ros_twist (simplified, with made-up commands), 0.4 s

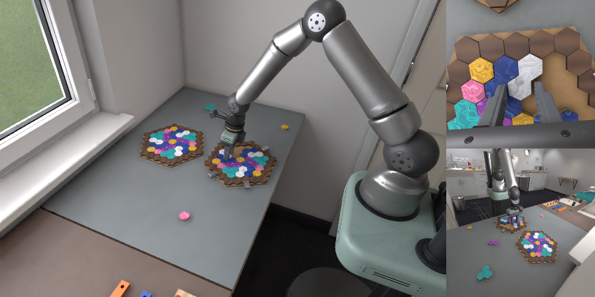R 555 -120 29, 12 0 -99, 0 -100 0, 34. Base. Camera 241 709 748, 30 -73 -62, -92 -40 3

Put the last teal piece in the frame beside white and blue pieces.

twist: {linear: {x: 0.040, y: -0.060, z: 0.051}, angular: {x: 0.00, y: -0.08, z: -0.09}}
gripper: {position: 0.041}
cmd_vel: {linear: {x: 0.000, y: 0.000}, angular: {z: 0.000}}
